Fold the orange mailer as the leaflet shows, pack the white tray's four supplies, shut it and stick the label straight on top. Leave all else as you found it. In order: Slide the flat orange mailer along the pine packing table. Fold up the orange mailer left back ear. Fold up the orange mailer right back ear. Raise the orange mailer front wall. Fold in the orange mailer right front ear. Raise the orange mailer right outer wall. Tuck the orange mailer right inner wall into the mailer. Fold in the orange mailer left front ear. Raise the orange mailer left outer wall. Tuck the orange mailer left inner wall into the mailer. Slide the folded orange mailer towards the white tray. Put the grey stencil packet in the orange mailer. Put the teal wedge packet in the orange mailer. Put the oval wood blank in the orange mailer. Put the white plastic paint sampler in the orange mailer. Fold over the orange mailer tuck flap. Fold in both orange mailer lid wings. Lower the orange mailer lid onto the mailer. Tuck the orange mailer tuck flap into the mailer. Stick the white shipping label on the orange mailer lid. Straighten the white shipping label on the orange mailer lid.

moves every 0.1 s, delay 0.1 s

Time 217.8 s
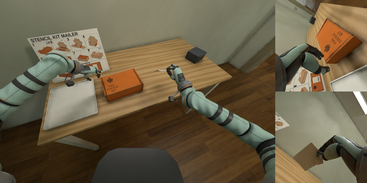C554 R535589351471547583485412544000t512536603i514544604m501542604e611594261 L435603350485596523416500446036t513485605i517437606m503437605e379572271 E500546

R446498503e463515530
R446498503500498500500e460514528
R446497503500498500500e458511526
R447497503500498500500e456509524
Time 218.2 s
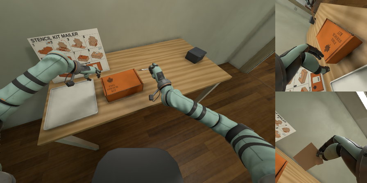C554 R510589353469547583484412544000t512536603i514544604m501542604e593601273 L435603350485596523416500446036t513485605i517437606m503437605e380572271 E500546

R447498503500498500500e455507521
R447498504500498500500t498516492m503493496e453505519
R447498504500498500500e452502516
R451498503500498500500
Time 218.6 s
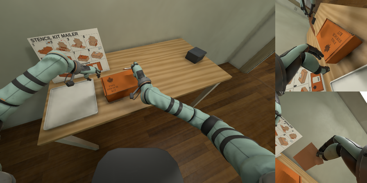C554 R486588355467547582482412543000t511536603i514544604m504542604e573603281 L435603350485596523416500446036t513485605i517437606m503437605e380572270 E500546

R470499501m500494497
R492501500
hold
hold
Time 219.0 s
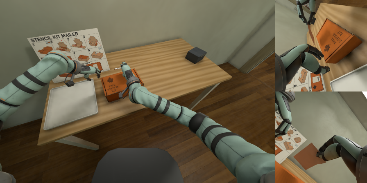C554 R479589356466547582482412543000t511535603i514543604m504542604e566603282 L435603350485596523416500446036t513485605i517437606m503437605e380572271 E500546

R501498499
hold
hold
hold
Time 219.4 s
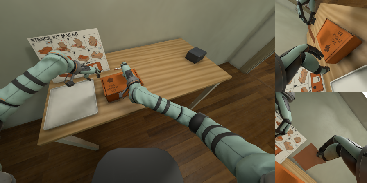C554 R479589356466547581482412543000t511535603i514543604m504542604e566603283 L435603350485596523416500446036t513485605i517437606m503437605e380572270 E500546

hold
hold
hold
R502498499 L502498499
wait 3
R502506498501499498500
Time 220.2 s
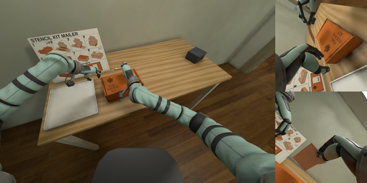C554 R479589356466547581482412543000t511535603i514543604m504542604e566603282 L435603350485596523416500446036t513485605i517437606m503437605e380572271 E500546

R502514498502497495500
R502516499502496494500
R503515500502497495500t500517493i502487494
R502509499502498497500
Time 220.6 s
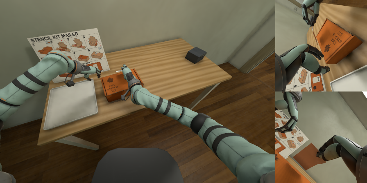C554 R479595356466547581474412540000t511535603i514543604m504543604e569603282 L435603350485596523416500446036t513485605i517437606m503437605e380572271 E500546

hold
Rt501518492i499493497m500492496
Ri498497498
hold
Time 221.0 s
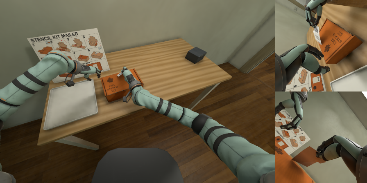C554 R479597356466547581472412539000t510535604i519541604m503544605e569603281 L435603350485596523416500446036t513485605i517437606m503437605e380572271 E500546

Rt503518492i498494497
R502499499i498491496m501492496
R503501497
R504504496
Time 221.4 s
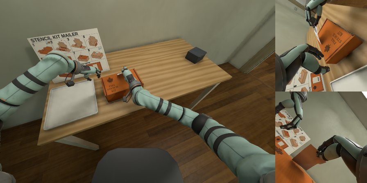C554 R480597356466547581472412539000t510536603i517543604m503544605e570604281 L435603350485596523416500446036t513485605i517437606m503437605e380572271 E500546

R504506495i500489495
R504506495
R503503497
R502500499t504517492i499492496
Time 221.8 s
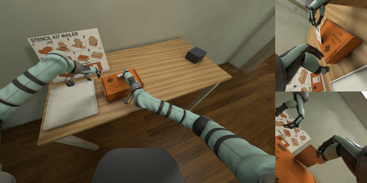C554 R481600354466547581472412539000t510535604i519543604m502544605e571605279 L435603350485596523416500446036t513485605i517437606m503437605e380572271 E500546

hold
hold
R501499498498503503500
R502500497497506507500 L504498500
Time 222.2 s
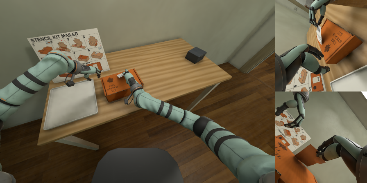C554 R481600354466547581473412539000t511536603i519543604m502544605e570606278 L435603350485596523416500446036t513485605i517437606m503437605e380572271 E500546

R502500496497507509500 L521498509499503500500
R502502496497507508500 L540499520498505499500
R503506495498505505500 L549499525498506498500
R504510493 L550499525498506498500
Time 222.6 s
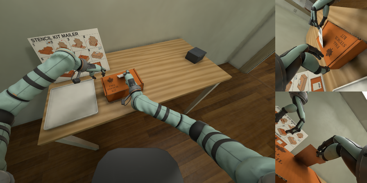C554 R482602353469547582487412545000t511536603i519543604m502544605e566610274 L447603357488597521413500450036t513485605i517437606m503437605e391574283 E500546

R503511492 L549498524499506498500
R503512492t505517492i498491496m502491495 L548500523499506498500
R503513493 L539513518499506498500
R503512494 L529523513499505498500
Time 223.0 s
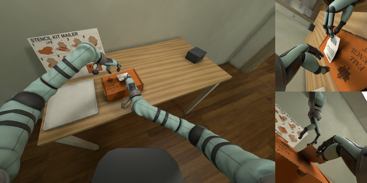C554 R483608350469547583488412546000t511536603i518543604m504544605e566612270 L467605367492598519409501459036t513485605i517437606m503437605e408575294 E500546

R501507496 L516517507500503499500
Ri499490495m499490494
hold
hold
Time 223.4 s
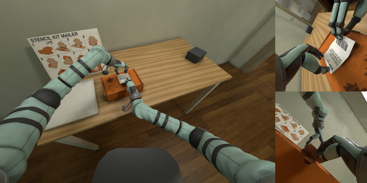C554 R483611349469547583488412546000t512536603i517543604m503543605e566613269 L473611370494598518407501462036t513485605i517437606m503437605e412577296 E500546

Rm502493497
hold
hold
Rm500492495
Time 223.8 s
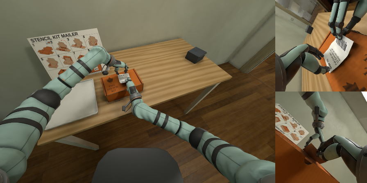C554 R483611349469547583488412546000t512535603i517543604m504543605e566613269 L473611370494598519407502462036t513485605i517437606m503437605e412577296 E500546

R500498499
hold
hold
R502498500m502494497
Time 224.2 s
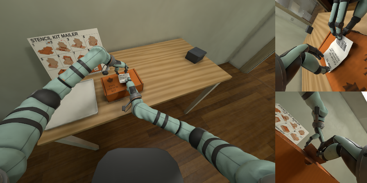C554 R483611349469547583488412546000t512535603i517544604m502542604e566613269 L473611370494598519407502462036t513485605i517437606m503437605e412577296 E500546

R503497500
R504497500
R504497500m501492496
R504498500
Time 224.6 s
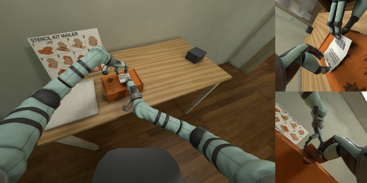C554 R484610349469547583488412546000t512535603i517543604m504543605e567613269 L473611370494598519407502462036t513485605i517437606m503437605e412577296 E500546

R504498500
hold
hold
R501498499
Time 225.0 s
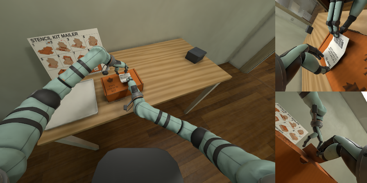C554 R485610350469547583488412546000t512535603i517543604m504543605e568612269 L473611370494598519407502462036t513485605i517437606m503437605e412577296 E500546

hold
Rt505517493m500491495
hold
R500498499500499500500
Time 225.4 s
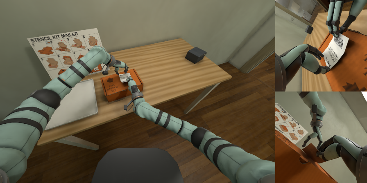C554 R485610350469547583488412546000t512535603i517543604m504542605e568612269 L473611370494598519407502462036t513485605i517437606m503437605e412577296 E500546

R499497499500497500500
R499496500500495500500
R499496500500495500500
R499496500500495500500
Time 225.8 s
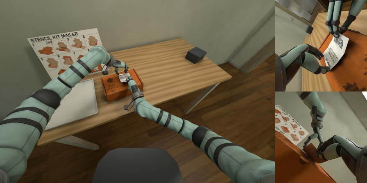C554 R485609350465547581486412545000t513535604i517544604m504542605e571611271 L473611370494598519407502462036t513485605i517437606m503437605e412577296 E500546

R499497500500495500500
R499500499500496500500
R500501499500496500500
R500501499500496500500
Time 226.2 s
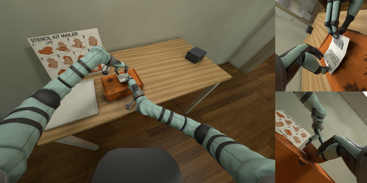C554 R484610350460547578483412544000t513535604i517544604m504542605e573609273 L473611370494598519407502462036t513485605i517437606m503437605e412577296 E500546

hold
hold
hold
R501499500500498500500 L500500497
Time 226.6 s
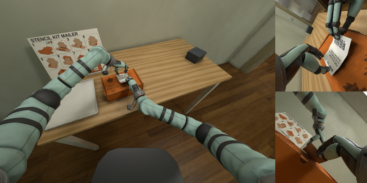C554 R484610350458548577481412544000t513535604i517544604m504542605e573609273 L473611370494598519407502462036t513485605i517437606m503437605e412577296 E500546

R502499500500497500500 L501502496500499500500
R501499499500498500500 L501504497
R501499499 L500507499
L500508499
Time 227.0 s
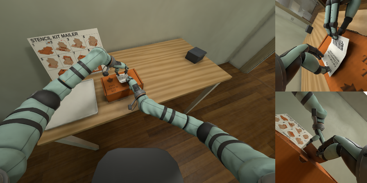C554 R484610350455548576480412543000t513535604i517544604m504542605e575608274 L473613369494598518408502461036t513485605i517437606m503437605e412579295 E500546

L500506499
L500504499
Rt504518492i500491497
hold
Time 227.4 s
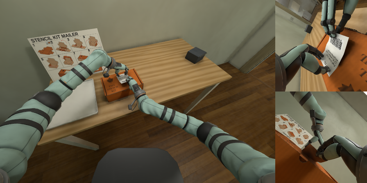C554 R484610351455548576480412543000t513535604i517543604m504542605e575608274 L473615370494598519408502461036t512485604i517437606m503437605e412579295 E500546

L500504499
Ri498493497 Li501499499
hold
hold
R499499499500501501500i499492496 L500503499500502500500t502500500i500499500
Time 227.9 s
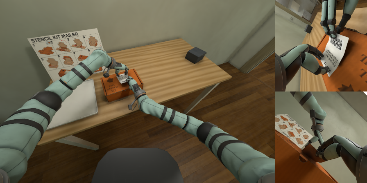C554 R484610351455548576480412543000t513535604i518543605m504542605e575608274 L473615370494598519408501461036t512485604i518437605m503437605e412579296 E500546

R498499498500503501500 L500503499500503499500
R498499497500503500500 L499503499500503499500i500500501
R497498497500503500500 L499503499500503499500
R497498497 Lt502499500
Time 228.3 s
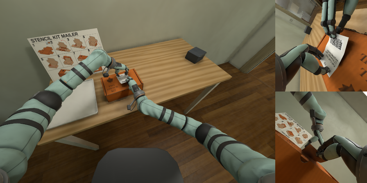C554 R483611350458547577482412544000t512535604i517543604m504543605e572610273 L473615369494598519406501465037t512486604i518436605m503437605e412579295 E500546

L499502498500501500500t501494500i500502500m500502500
Lt501490499i499505499m500503499
Lt501492499i500504499
Lt501495500m500501500
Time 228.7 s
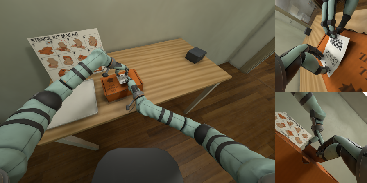C554 R483611350459547578483412544000t513535604i517543604m504543605e572610272 L473615369495598519406502466032t512483604i518438605m503439605e413579295 E500546

Rt505519491 L500502500t501498500m500499500
Lt501500501i500499501m500498501
Rt504514494i500494497m500493496 Lt500501500
Rt501505498i500498499m500498499 Lt500504501i500496501m500498501
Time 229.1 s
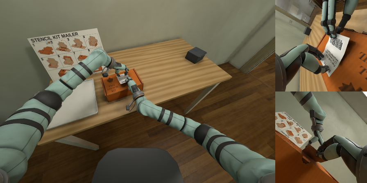C554 R483611350459547578483412544000t513535604i517543604m504543605e572610272 L473615369495598519406502466030t512482604i518440605m503438605e413579296 E500546

Rt500499500i500501500m500501500 Lt500505500
R500498499t500499500m500501500 Li500494500m500499500
Rt500498500i500502500m500502500 Lt501505500
Rt500498500i500503500m500503500 Lt501505501i500494501
